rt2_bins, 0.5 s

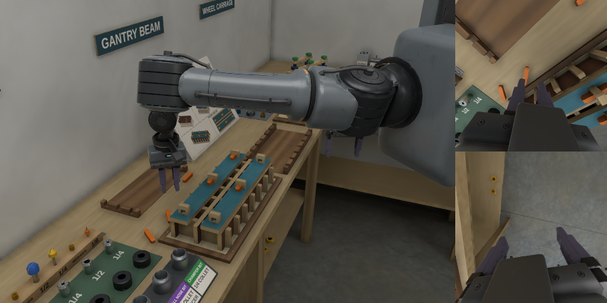R 534 -196 855, 0 0 -100, -43 -90 0, 94. L 462 477 943, 0 0 -100, -18 -98 0, 25. Base. Camera -483 755 1551, 80 -39 -46, -44 -90 -1

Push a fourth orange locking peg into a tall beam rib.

0 128 128 128 128 128 128 0 130 136 102 128 128 128 188 128 128 128
